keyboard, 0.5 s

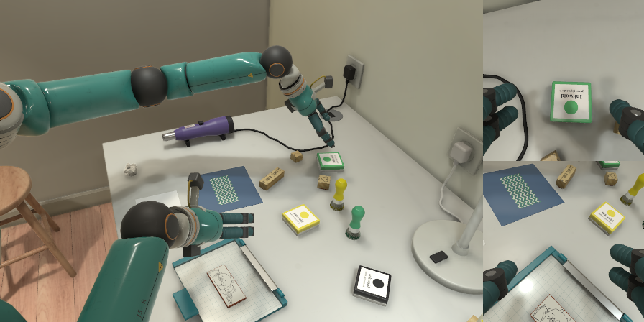R -40 533 499, 35 67 66, 94 -24 -25, 84, tips 0 -51 146, 12 50 147, -12 50 147. L 212 548 839, 58 81 6, 4 5 -100, 84, tips 0 51 146, 12 -50 147, -12 -50 147. Camera 658, 0 61 79, 100 1 0

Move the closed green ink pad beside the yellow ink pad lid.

R> d9 f11 w16 i7 e6 j4 L> d11 f10 w3
